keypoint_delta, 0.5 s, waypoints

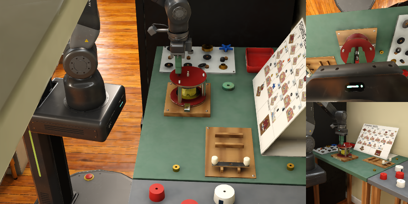R 50 912 1471, 0 100 0, 9 0 100, 9. Base. Camera 1041, -2 58 81, 100 4 0

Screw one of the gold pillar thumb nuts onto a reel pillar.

R500473500498499474503500524 B500500500
